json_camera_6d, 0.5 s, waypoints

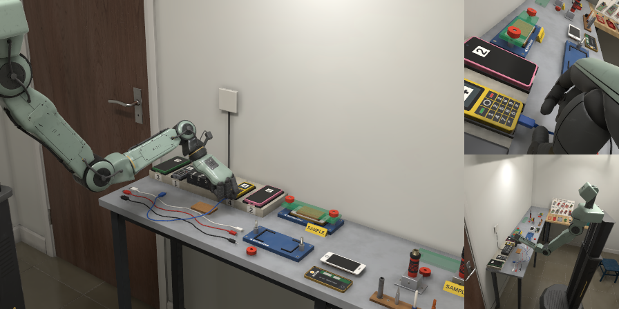R -25 146 1954, 14 85 51, 73 25 -63, 9, tips 21 36 129, 23 76 131, 8 53 82, -13 51 71. Base. Camera 1728, 0 -92 -38
{"arm": {"position": [-0.025, 0.146, 1.954], "rotation": [0.666, -0.461, 0.586, 0.732, 0.252, -0.633], "gripper": 0.009, "thumb": [0.021, 0.036, 0.129], "index": [0.023, 0.076, 0.131], "middle": [0.008, 0.053, 0.082], "ring": [-0.013, 0.051, 0.071]}, "base": [0.000, 0.000, 0.000]}

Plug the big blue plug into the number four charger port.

{"arm": {"position": [-0.031, 0.145, 1.944], "rotation": [0.625, -0.507, 0.594, 0.764, 0.245, -0.596], "gripper": 0.009, "thumb": [0.021, 0.036, 0.129], "index": [0.023, 0.076, 0.131], "middle": [0.008, 0.053, 0.089], "ring": [-0.013, 0.049, 0.079]}, "base": [0.000, 0.000, 0.000]}
